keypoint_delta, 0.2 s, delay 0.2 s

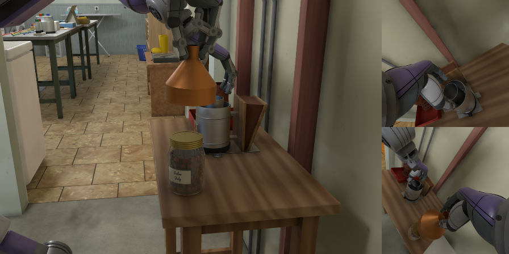R 4 76 636, 0 100 0, 85 0 53, 16, tips 15 30 124, 24 61 125, 6 59 125, -10 43 56. L 52 193 868, 0 100 1, -97 0 -24, 61, tips 15 -9 125, 21 -85 126, 3 -84 126, -12 -81 122. Base. Camera 343, 0 32 95, 100 0 0

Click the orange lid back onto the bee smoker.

R521501594514501510488500494t502515495i498491497m500494497r500499500 L468453555484500486516499513t500509500i500491500m500491500r500487500 B500500500
